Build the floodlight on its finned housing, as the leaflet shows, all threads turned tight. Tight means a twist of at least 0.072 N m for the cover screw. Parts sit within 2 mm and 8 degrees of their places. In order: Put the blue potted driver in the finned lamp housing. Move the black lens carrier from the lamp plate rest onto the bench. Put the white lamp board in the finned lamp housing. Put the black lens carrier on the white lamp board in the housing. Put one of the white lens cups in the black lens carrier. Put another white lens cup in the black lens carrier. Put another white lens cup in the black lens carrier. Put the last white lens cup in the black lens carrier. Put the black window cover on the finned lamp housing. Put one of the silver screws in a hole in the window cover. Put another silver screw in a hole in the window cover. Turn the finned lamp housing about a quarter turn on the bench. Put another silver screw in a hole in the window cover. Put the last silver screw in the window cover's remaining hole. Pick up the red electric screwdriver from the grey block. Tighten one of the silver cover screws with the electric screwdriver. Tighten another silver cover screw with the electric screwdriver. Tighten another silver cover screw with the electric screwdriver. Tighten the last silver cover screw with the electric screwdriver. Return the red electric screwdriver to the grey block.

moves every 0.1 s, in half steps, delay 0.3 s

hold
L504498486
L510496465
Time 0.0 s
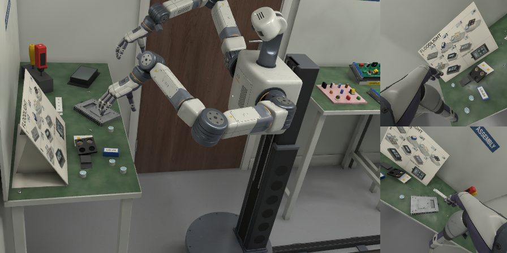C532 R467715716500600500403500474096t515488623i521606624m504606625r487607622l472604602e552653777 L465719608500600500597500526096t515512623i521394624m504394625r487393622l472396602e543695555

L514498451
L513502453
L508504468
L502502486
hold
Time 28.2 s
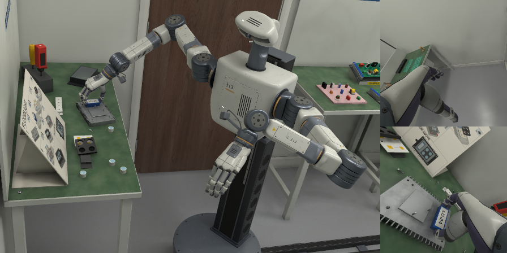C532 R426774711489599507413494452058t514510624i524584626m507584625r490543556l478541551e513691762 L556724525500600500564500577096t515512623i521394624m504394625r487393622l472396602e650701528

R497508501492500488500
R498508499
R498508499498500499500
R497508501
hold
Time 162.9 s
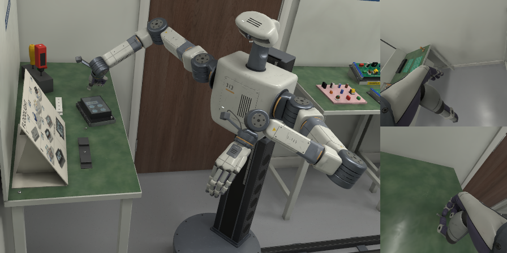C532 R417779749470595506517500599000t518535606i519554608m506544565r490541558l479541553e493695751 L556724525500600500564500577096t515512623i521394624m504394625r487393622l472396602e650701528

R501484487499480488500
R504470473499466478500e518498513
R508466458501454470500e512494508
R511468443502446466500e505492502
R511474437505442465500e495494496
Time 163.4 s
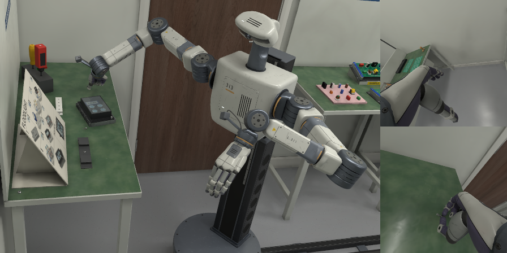C532 R417778748472596503511500599000t518536607i519554608m506544568r490542560l479540554e494694752 L556724525500600500564500577096t515512623i521394624m504394625r487393622l472396602e650701528

R511476432508442464500e492502494
R512478431511442466500
R513482429515442467500
R513484429519444469500
R514486427522444471500
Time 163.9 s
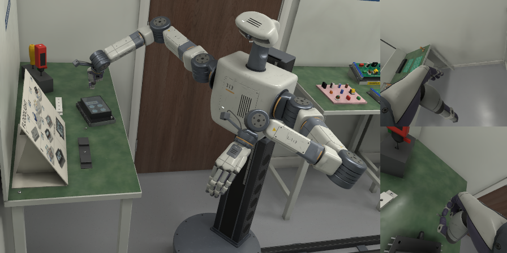C532 R421770733503600502462500593000t518536607i519554608m506544568r490542560l479540554e494694752 L556724525500600500564500577096t515512623i521394624m504394625r487393622l472396602e650701528

R514488425525442474500
R516490426528442478500
R519490425530442478500
R520492423531442481500
R519496425533444486500
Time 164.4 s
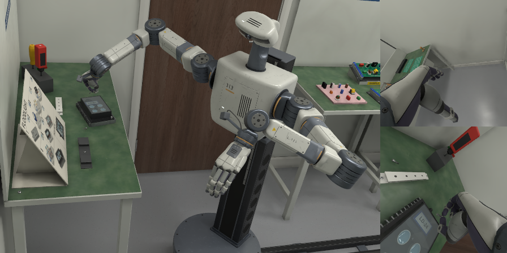C532 R425766717521595523426500567000t518536607i519554608m506544568r490542560l479540554e488695747 L556724525500600500564500577096t515512623i521394624m504394625r487393622l472396602e650701528

R522498424534442489500
R523500427536444492500
R523502425537442497500
R523508427535444501500
R522516429534442502500
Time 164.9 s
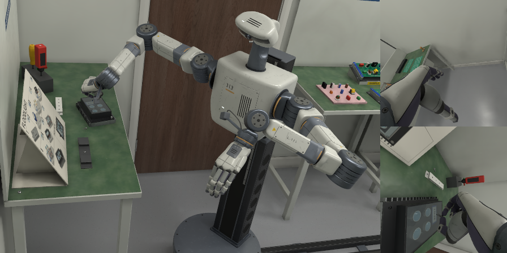C532 R429764700513581558403500522000t518536607i519554608m506544568r490542560l479540554e480700739 L556724525500600500564500577096t515512623i521394624m504394625r487393622l472396602e650701528

R518528436534444507500
R514538449533446509500
R507540475526456510500
R502536495516468507500
R500528504507484503500
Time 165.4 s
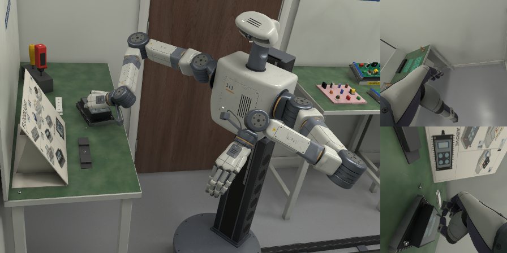C532 R434767681473556579405500468000t518536607i519554608m506544568r490542560l479540554e472710728 L556724525500600500564500577096t515512623i521394624m504394625r487393622l472396602e650701528

R500520504
hold
R498504499
hold
hold
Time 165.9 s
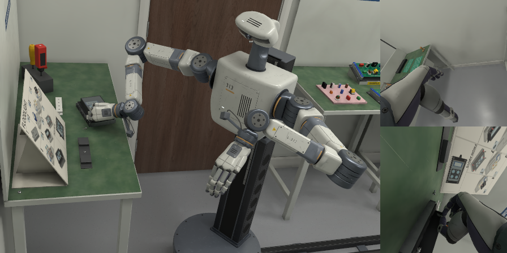C532 R434773680456546577413501451000t518536607i519554608m506544568r490542560l479540554e472712728 L556724525500600500564500577096t515512623i521394624m504394625r487393622l472396602e650701528

R489500495
R478500490501500503500
R480504491
R491506496500500500500
hold
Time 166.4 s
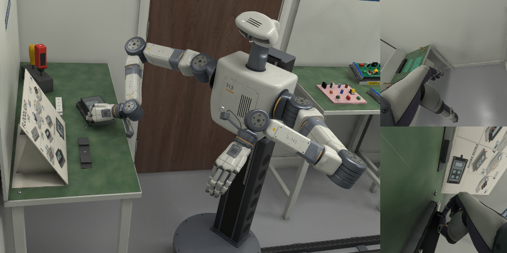C532 R433774679457546577413500451000t518536607i519554608m506544568r490542560l479540554e472712728 L556724525500600500564500577096t515512623i521394624m504394625r487393622l472396602e650701528

hold
hold
hold
R502502501
hold
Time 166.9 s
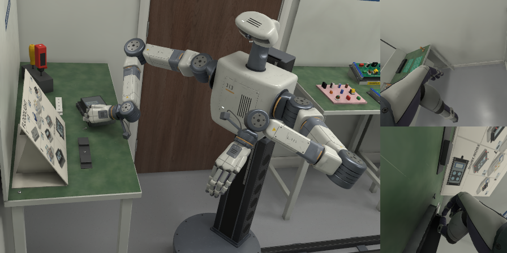C532 R430775678456546578413500451000t518536607i519554608m506544568r490542560l479540554e471713726 L556724525500600500564500577096t515512623i521394624m504394625r487393622l472396602e650701528

hold
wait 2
R499500502
R501502503
hold
R500504500
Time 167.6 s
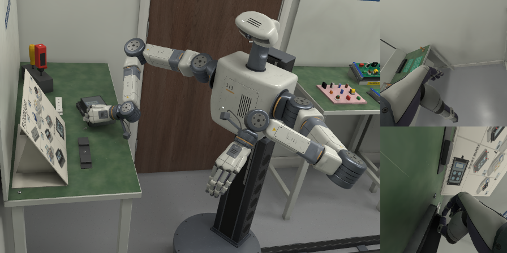C532 R430775678456546578413500451000t518536607i519554608m506544568r490542560l479540554e471713726 L556724525500600500564500577096t515512623i521394624m504394625r487393622l472396602e650701528

hold
R500506500
R500506500e497500492
R501506498e495498491
R499504497
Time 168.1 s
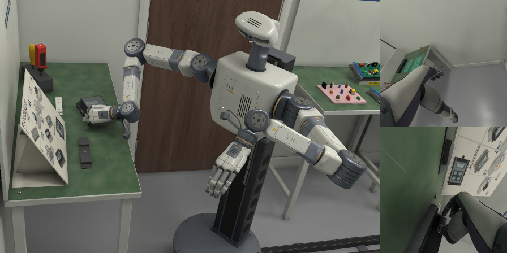C532 R430776679456546578413500451000t518536607i519554608m506544568r490542560l479540554e471713726 L556724525500600500564500577096t515512623i521394624m504394625r487393622l472396602e650701528

R499504497
R501504498
hold
hold
hold
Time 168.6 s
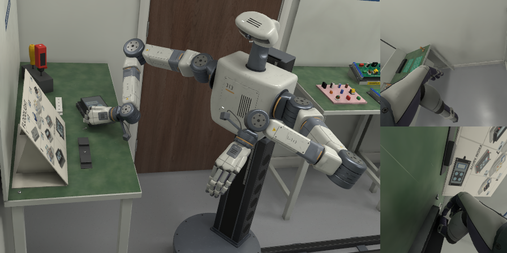C532 R430777678456546578413500451000t518536607i519554608m506544568r490542560l479540554e470713725 L556724525500600500564500577096t515512623i521394624m504394625r487393622l472396602e650701528

Rt500501499i500499499
Rt500500499i500499500
Rt500498500i500502500
Rt500495501i499505500
Rt500495501i499508500m500500502r500500501l500500501
Rt500498500r500499503l500500502
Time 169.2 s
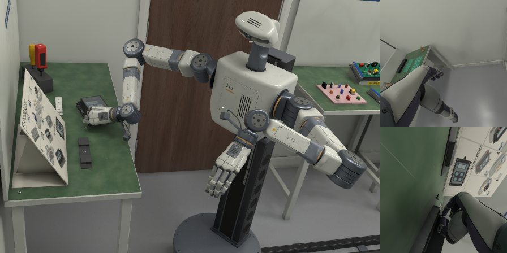C532 R431777678456546578413500451000t518536606i519554608m506544568r490542560l479540554e470713725 L556724525500600500564500577096t515512623i521394624m504394625r487393622l472396602e650701528

Rm500500502r500498503l500500503
Rm500500502r500499503
R502498496m500500502r500500502l500500502
R503496493i500500499m500500502r500500502
R507492484t500498500i500502499m500500502r500500502l500500501
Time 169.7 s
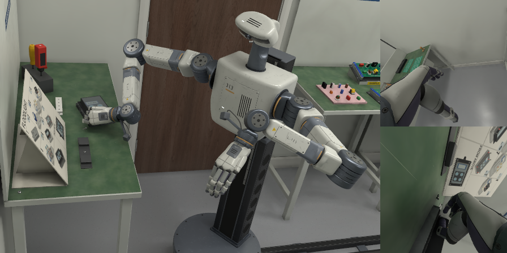C532 R431777678456546578413500451006t517532606i518562608m506544570r490540563l479540557e470713725 L556724525500600500564500577096t515512623i521394624m504394625r487393622l472396602e650701528

R513488475m500500502
R517484468t500499500i500501500l500499501
R519482467m500500501
R514486474
R508492486l501500500
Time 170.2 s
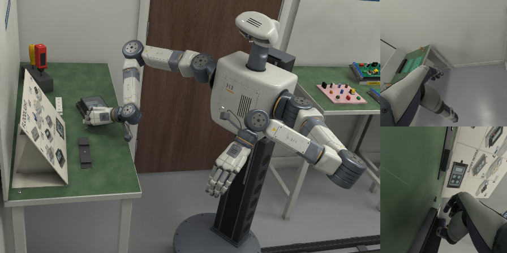C532 R433775674456546578413500451009t517530606i518564608m506544573r490540566l478540559e470714723 L556724525500600500564500577096t515512623i521394624m504394625r487393622l472396602e650701528

R502498496
hold
hold
Rt500499502i499503502m500500502
Rt500487511i499514505m499503511r500500506l500500501
Rt500463515i499539508m497526535r498508526l500499515
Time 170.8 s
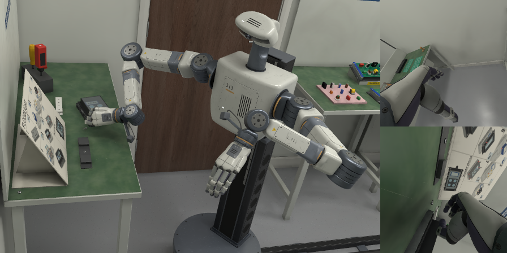C532 R435773670456546578413500451008t517530606i518564608m507544574r490540566l479539559e468716720 L556724525500600500564500577096t515512623i521394624m504394625r487393622l472396602e650701528

Rt498447505i501550503m497564538r496543547l497520540
Rt497449490i504544495m499578520r496580534l492562539
Rt497468485i505526491m500556500r499579509l490584507
Rt499486489i503514493l491561487
Rm500510495r501519491l498527481
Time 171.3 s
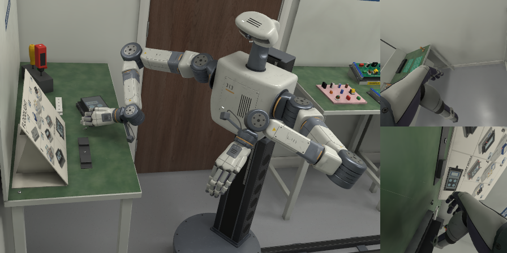C532 R435773670456546578413500451096t517486620i517610616m503586616r487563608l478546591e468716720 L556724525500600500564500577096t515512623i521394624m504394625r487393622l472396602e650701528

Rl501508492
R496492509491500496500t500502502i500499501m500501500r500499501l502502498
R493478525477498487500t500505504i500497502m500498502
R487468547460496477500t500501500m501500500
R483470567448496470500t500503502i500496502m500499500
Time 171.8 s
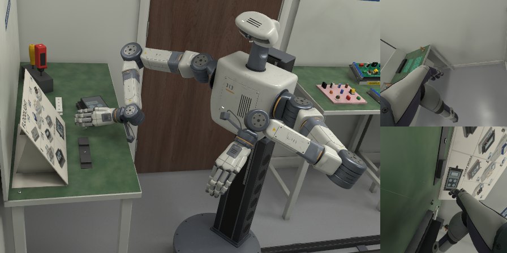C532 R435772670457547577413500451096t515464607i521630607m504629609r487630605l470623586e469715721 L556724525500600500564500577096t515512623i521394624m504394625r487393622l472396602e650701528

R479478580443496465500t501500500i500499500m500501500
R477486584442496464500t500503502i500499501m500499501
R476490586440496464500t500503502i500499501m500499501
R476496586438496463500
R479498574446496469500t500497499i500501500
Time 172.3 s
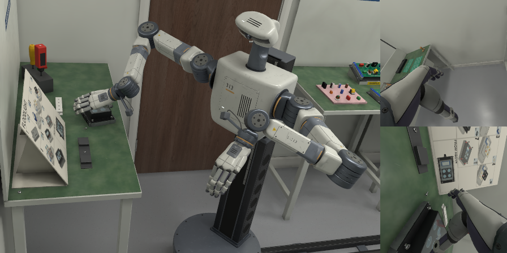C532 R431768684469579553414501448096t515468609i521626610m504628610r487628607l470623586e483698742 L556724525500600500564500577096t515512623i521394624m504394625r487393622l472396602e650701528

R480498557458498476500i500502499
R485500542471498482500t500497498
R486502535474498484500e507484499
R486502535476500485500e515522516
R486506540474500484500e522562530
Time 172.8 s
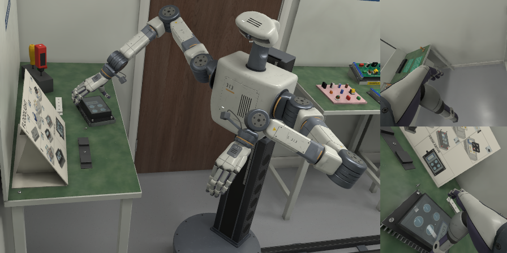C532 R427768700493599512416501445096t515467610i521626610m504627610r487628607l470623586e504680755 L556724525500600500564500577096t515512623i521394624m504394625r487393622l472396602e650701528

R487512543469498481500
R487514543468496479500
R488516541468496479500
R489520534470496480500
R492522527473496481500
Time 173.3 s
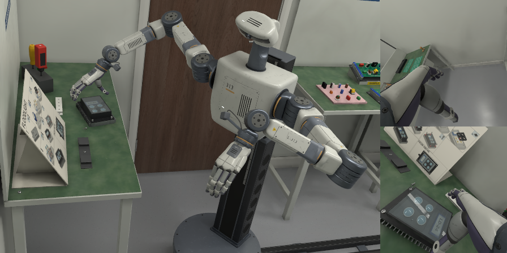C532 R424770709507599489417500445096t515467609i521627610m504627610r487628607l470623586e508687759 L556724525500600500564500577096t515512623i521394624m504394625r487393622l472396602e650701528

R495516515483498488500
hold
hold
hold
hold
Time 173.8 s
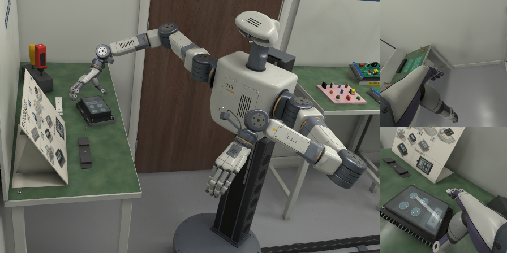C532 R423774715522593469418500442096t515467609i521627610m504627610r487628607l470623586e506701759 L555724525500600500564500577096t515512623i521394624m504394625r487393622l472396602e650701528

R500514500
R500526500
R501534498
R500534500
R500530500
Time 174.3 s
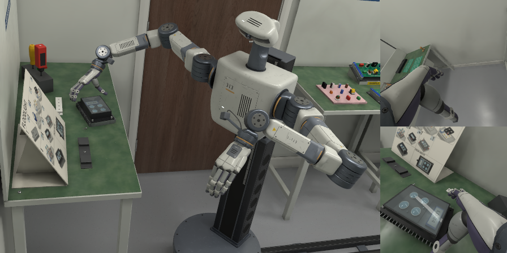C532 R423775715522593470418500442096t515467609i521627610m504627610r487628607l470623586e506702759 L556724525500600500564500577096t515512623i521394624m504394625r487393622l472396602e650701528

R500524500
hold
hold
R500500500
Rt500506506i500488509m500489509r500490509l502490510
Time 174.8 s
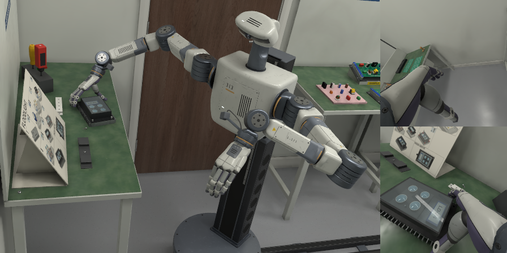C532 R423782715522593470418500442096t515467609i521627610m504627610r487628607l470623586e504704758 L556724525500600500564500577096t515512623i521394624m504394625r487393622l472396602e650701528

Rt500512509r500489509
Ri500487509m500488509r500488509l502489510
Rt500505504i500497502m500499500r500494504l500497503
Rt500501499i500499499
Rt499501499i500496501m500500499r500495502l500499501
Rt499504501i500496502r500495503l500498502
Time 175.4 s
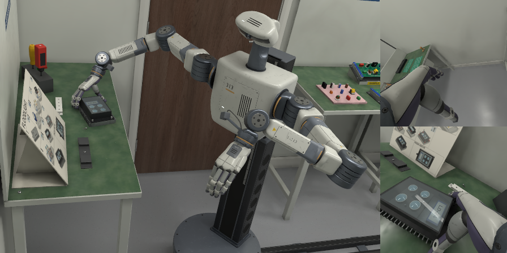C532 R423782715521593470418500443096t515472615i521617618m504617619r488619615l472613596e504705758 L556724525500600500564500577096t515512623i521394624m504394625r487393622l472396602e650701528

hold
Rt499505502i500495502m500498501r500494503l500498501
Ri500493503
Rt499504501i500492503m500498501
Rt498504502i500491504m500497501
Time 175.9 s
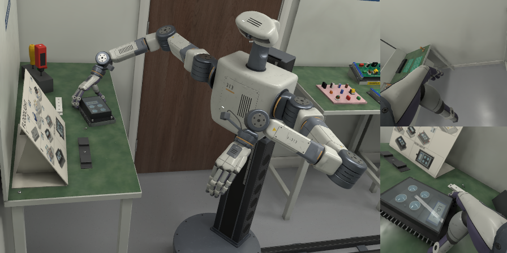C532 R423782715521593469418499443096t516475616i521616618m504616619r488618617l472609599e504705758 L556724525500600500564500577096t515512623i521394624m504394625r487393622l472396602e650701528

Rt498505502i500490504e502518501
Rt498505502i500489504m500496501r499495502e512530503
Rt498506502e512544503
Rt498507503i500488505m500495502e513542501
Re513550500
Rt498510503i500487505r498497502e512552497
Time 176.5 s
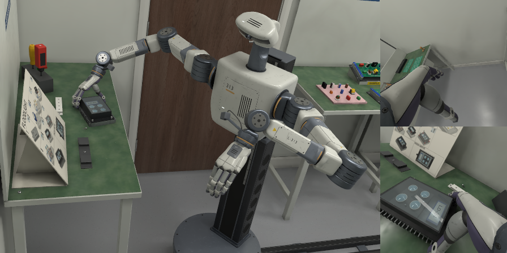C532 R423782715521593469418499443096t516478617i521616618m504615619r488616617l472608599e505708759 L556724525500600500564500577096t515512623i521394624m504394625r487393622l472396602e650701528

Re511554494
Rt499513504i500486505m501495501r498498501e510556492
Re508556488
Rt499514504i500484505m501494501e507560484
Re507558481
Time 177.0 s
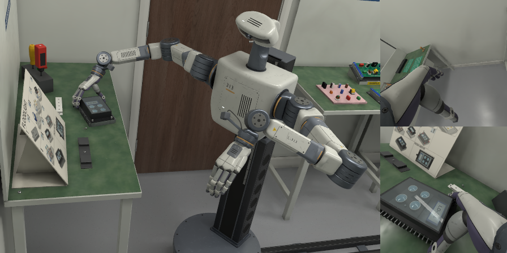C532 R423782715520593469418499443096t516478617i521616619m504614620r488616618l472608599e509720759 L556724525500600500564500577096t515512623i521394624m504394625r487393622l472396602e650701528

R502506505501504498500t499516505i500483506m500493502
R503504517501508498500
R509504537501518498500t499518506i500481506m500492502r498498501
R516506560501528498500
R522506576501536498500t499519506i497479506m499490502
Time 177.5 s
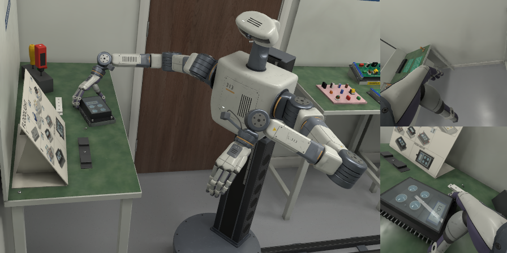C532 R423782715520593469417499444096t515478618i522616619m505615620r488616618l472608599e513733756 L556724525500600500564500577096t515512623i521394624m504394625r487393622l472396602e650701528

R522506581501538498500t498521506
R522506576499538497500
R521506574499536497500t497523507i497479506r499498501
R523504570501536498500t498524507i497478506m498490502
R523504570501538498500t498525507i496477506
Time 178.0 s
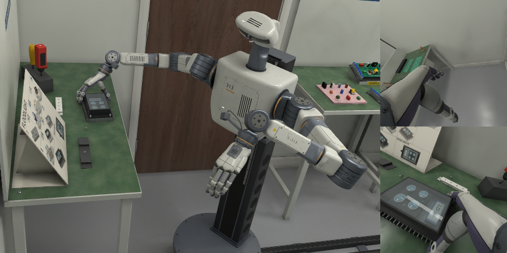C532 R426782727513593466407499462096t517478618i524615619m506614621r488616617l472608599e522733759 L556724525500600500564500577096t515512623i521394624m504394625r487393622l472396602e650701528

R528506555501540498500t498527507e557480515
R533506533501538498500e555460519
R537506515501538498500e552440521
R539506507498538499500t502527507i496476506m498489502r500499500e547426522
R541506501498540499500t505526507m498488502e537418519
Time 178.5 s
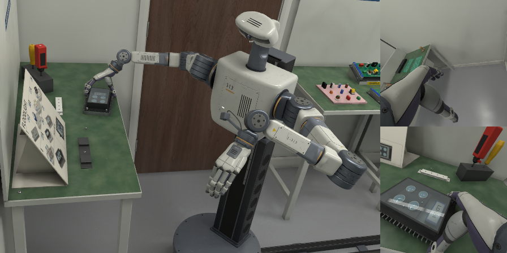C532 R431782740503593463400499491096t516477618i524614619m506614621r488616618l472608599e535731763 L556724525500600500564500577096t515512623i521394624m504394625r487393622l472396602e650701528

R544508496500540500500t509526507e531420514
R543508489500540500500t512525507i495475506m498487502r500496501e532442508
R541508483497540501500t514525507e534470502
R537508477497540501500t516525507m498486503r500497501e529488500
R531506470500542500500e522502499
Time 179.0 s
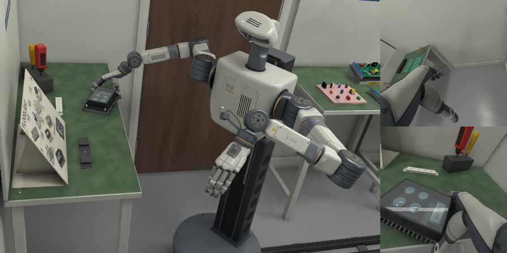C532 R439782742493593464402500520096t508479617i524615619m506615621r488616617l472608599e544713767 L555724525500600500564500577096t515512623i521394624m504394625r487393622l472396602e650701528

R520506461500542500500t517524506i495474506m497485502r500497500e512530497
R507506457498542499500e502550496
R497506448498542499500t517525506i495475506m498486502r500499500e482552496
R493506448498542499500m499488502r500502499e464540497
R492506446496540498500e445530495
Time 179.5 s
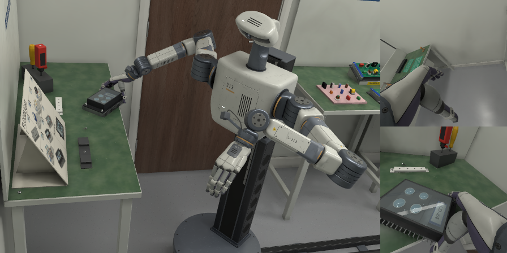C532 R446782737482593468412499547096t511479617i523614619m505615621r487616617l472608599e549708768 L556724525500600500564500577096t515512623i521394624m504394625r487393622l472396602e650701528

R491504443496540498500t512525506m500488503r501496501e429516496
R487504441497540497500e411512492
R485504441497540497500e398504488
R484506440497538497500t510524506r500499501e395512480
R484504440496538498500e397516475
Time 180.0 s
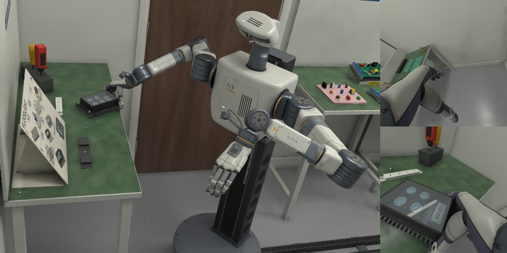C532 R445782725471593476432498574096t516478618i520615619m503614620r487614616l472608599e537716767 L556724525500600500564500577096t515512623i521394624m504394625r487393622l472396602e650701528

R483504446495532498500e409520469
R483504455496526498500t508524506r500497501
R487504470496516498500
Rt506523506m502487502
hold
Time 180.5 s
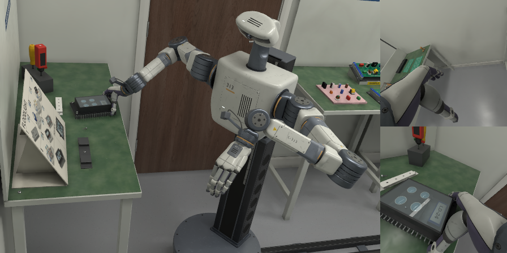C532 R442782713465593485456498590096t517478618i519615619m502614621r487614617l472608599e515719762 L556724525500600500564500577096t515512623i521394624m504394625r487393622l472396602e650701528

Rt504523506i499474507
R494504493495502498500
Rt502523507i500474507m502488503
Rt501523506
Rt502518506i500484505m502492502r500498501
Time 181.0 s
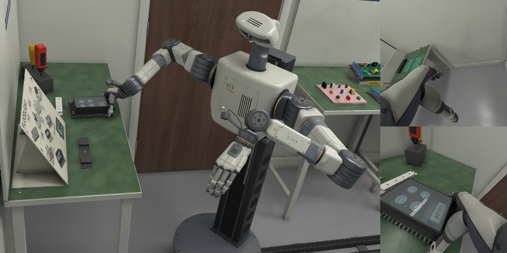C532 R441782711464593487461498592096t519478618i519615619m502613620r487614617l472608599e512719760 L556724525500600500564500577096t515512623i521394624m504394625r487393622l472396602e650701528

Rt500504501i499497501m500499500r500499500
Rt500499500i499502499m499502499r500502499l500502499
Rt501497498i499503498m499503498r500504497l500504497
Rt501494496i500505495m500506495r500507495l500508493
Rt498490490i501510491m501510491r500508494l499510491
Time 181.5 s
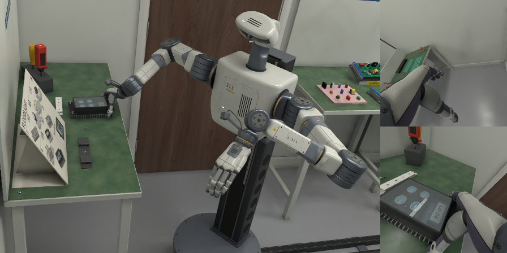C532 R441782710465593487462498592096t519477618i520615619m503614620r487614617l472608599e511719760 L556724525500600500564500577096t515512623i521394624m504394625r487393622l472396602e650701528

Rt496493494i501509493m502509493r500509494l499509491
R500500500500500500500i501504497l499506494
hold
Ri501499501
Rm500500501
